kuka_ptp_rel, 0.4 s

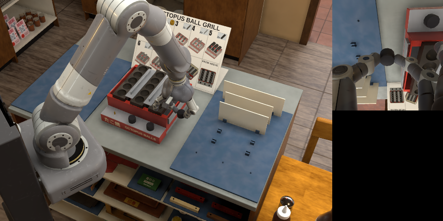R joints 14 30 24 123 -32 27 -91, 535 70 998, 13 5 -99, -39 92 -1, 23, tips 0 -25 175, 30 95 176, 0 22 177, -30 94 176. Torso joints 884. Base. Camera -112 -831 2146, 38 58 -72, 84 -55 -1

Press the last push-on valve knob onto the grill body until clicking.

PTP_REL {A1 -11.94, A2 -6.61, A3 0.81, A4 7.43, A5 0.36, A6 -2.01, A7 12.92}
GRIP(8.4)
